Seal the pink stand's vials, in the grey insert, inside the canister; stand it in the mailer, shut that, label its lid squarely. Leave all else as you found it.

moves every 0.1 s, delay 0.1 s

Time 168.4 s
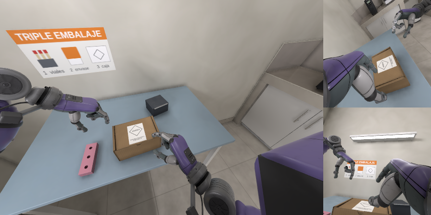C542 R495586298422542546494421561027t515518624i515576625m507544574r490540566e583593207 L439579313500600500414500450039t514490624i515416626m506456574r490460566e392566244

done
